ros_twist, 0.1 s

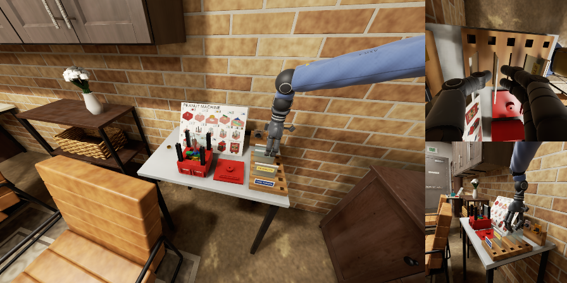R 725 -260 88, -9 2 -100, -98 17 9, 16, tips 0 -20 177, 15 18 178, -15 19 178. Base. Head 4 37. Camera 136 -7 586, 80 6 -60, 7 -100 -1

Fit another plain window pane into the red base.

twist: {linear: {x: -0.004, y: 0.002, z: 0.011}, angular: {x: 0.00, y: 0.00, z: 0.00}}
gripper: {position: 0.016}
thumb: {thumb_x: 0.000, thumb_y: 0.000, thumb_z: 0.000}
index: {index_x: 0.000, index_y: 0.000, index_z: 0.000}
middle: {middle_x: 0.000, middle_y: 0.000, middle_z: 0.000}
cmd_vel: {linear: {x: 0.000, y: 0.000}, angular: {z: 0.00}}
head: {pan: 0.00, tilt: 0.00}
